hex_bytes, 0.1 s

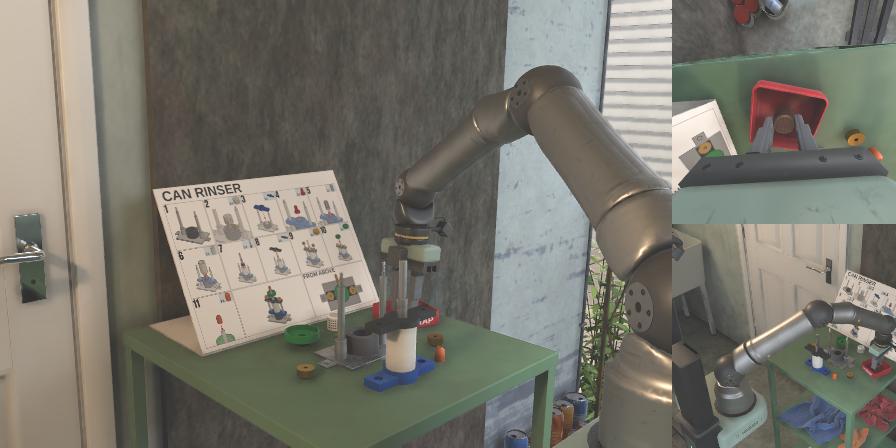R 133 417 1251, -8 99 -7, 68 0 -74, 29. Camera 450, 0 20 98, 100 -1 0

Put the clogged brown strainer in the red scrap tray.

800800800800800800990
